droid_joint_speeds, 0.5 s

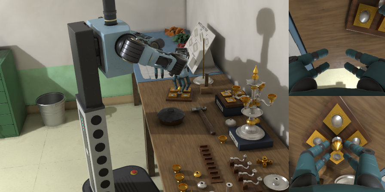R joints 61 -5 -82 56 60 -82 -41, 474 71 52, 0 0 -100, -22 98 1, 34, tips 19 -25 131, 19 25 131, -19 25 131, -19 -25 131. L joints 53 59 -78 115 65 -80 123, 396 223 76, 0 0 -100, -39 -92 0, 34, tips 19 25 110, 19 -25 109, -19 -25 110, -19 25 110. Torso joints 727. Base. Camera -417 -1636 967, 32 84 -45, 92 -38 -6

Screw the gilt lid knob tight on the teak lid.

[0.12, -0.02, -0.23, 0.05, 0.20, 0.08, -1.94, 0.70, 0.000, 0.000, 0.000, 0.000, 0.000, 0.000, 0.000, 0.000, 0.000, 0.000, 0.000, 0.000, 0.00, 0.00, 0.00, 0.00, 0.00, 0.00, 0.00, 0.69, 0.000, 0.000, 0.000, 0.000, 0.000, 0.000, 0.000, 0.000, 0.000, 0.000, 0.000, 0.000, -0.001, 0.000, 0.000, 0.000]
